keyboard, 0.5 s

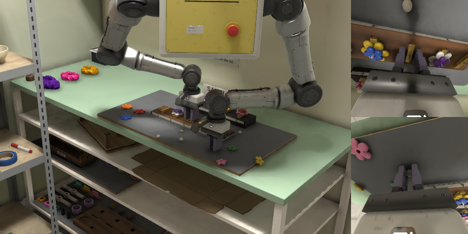R 154 805 1550, 0 100 0, -75 0 66, 14. L 74 783 1765, 0 100 0, -75 0 66, 22. Base. Camera 836, 1 41 91, 100 -1 0

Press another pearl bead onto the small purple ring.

R> r38 x14 L> a32 r14 s60
